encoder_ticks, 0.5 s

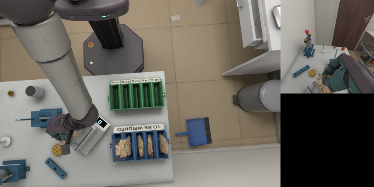R joints -4 47 -1 98 110 -48 -4, 597 -110 300, 48 -14 -87, -27 -96 0, 1, tips 14 37 124, 21 52 126, 4 53 125, -13 48 122, -28 49 109. Torso joints 859. Base. Camera 522 196 1037, -10 1 -99, 6 100 0
1998,2586,2040,3165,3303,1504,1997,1,14,37,124,21,52,126,4,53,125,-13,48,122,-28,49,109,859,0,0,2048

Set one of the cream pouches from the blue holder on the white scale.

1999,2616,2037,3145,3289,1515,2004,0,16,43,122,20,48,124,4,52,125,-13,47,122,-28,49,109,859,0,0,2048
